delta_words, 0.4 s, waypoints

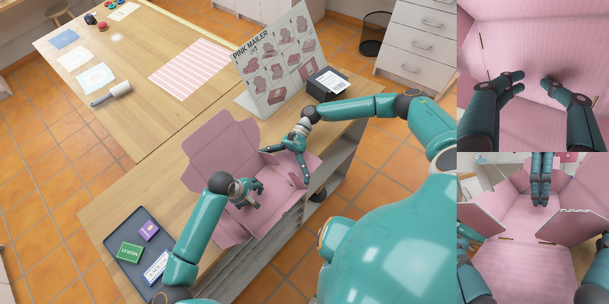R 30 833 456, -58 33 -75, -80 -1 61, 126, tips 0 -102 126, 12 102 129, -12 102 129. L -66 831 370, 27 93 25, -69 37 -63, 25, tips 0 21 145, 12 -21 146, -12 -21 146. Base. Camera 1697, -15 82 55, 98 18 0

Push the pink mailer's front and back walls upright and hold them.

R left 2 down 6 near 21 tipaway 7 cw 9 tipright 2t500500500i500500500m500500500 L left 1 down 8 near 2 tipaway 0 open 15t500515504i500500500m500500500 B500500500
